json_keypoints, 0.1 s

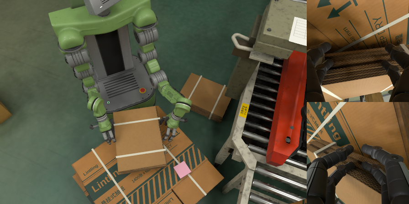R 459 -180 343, 58 6 -81, -81 20 -56, 13, tips 18 -14 147, 18 14 147, -18 14 147, -18 -14 147. L 528 130 341, 5 -42 -91, 96 -24 16, 97, tips 18 57 147, 18 -57 147, -18 -57 146, -18 56 147. Camera 1046 -132 1671, -48 18 -86, 38 93 -2
{"right": {"points": [390.3, -187.2, 440.3, 472.7, -183.4, 351.7, 446.2, -176.8, 333.4], "thumb": [18.4, -14.5, 146.7], "index": [18.4, 14.3, 146.6], "middle": [-18.4, 14.5, 146.7], "ring": [-18.4, -14.2, 146.6]}, "left": {"points": [522.5, 180.1, 450.0, 584.7, 116.2, 350.5, 472.2, 144.0, 331.7], "thumb": [18.4, 56.7, 146.5], "index": [18.4, -56.7, 146.8], "middle": [-18.4, -57.5, 146.4], "ring": [-18.4, 56.4, 146.9]}}

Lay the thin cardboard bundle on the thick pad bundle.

{"right": {"points": [400.4, -159.4, 441.6, 483.5, -146.4, 354.4, 456.5, -141.6, 335.7], "thumb": [18.4, -15.4, 147.0], "index": [18.4, 14.6, 146.8], "middle": [-18.4, 14.8, 146.7], "ring": [-18.4, -14.8, 146.7]}, "left": {"points": [505.7, 197.2, 450.2, 571.2, 134.8, 352.0, 457.6, 155.1, 333.0], "thumb": [18.4, 56.3, 146.5], "index": [18.4, -57.0, 146.3], "middle": [-18.4, -52.2, 147.2], "ring": [-18.4, 59.4, 146.9]}}
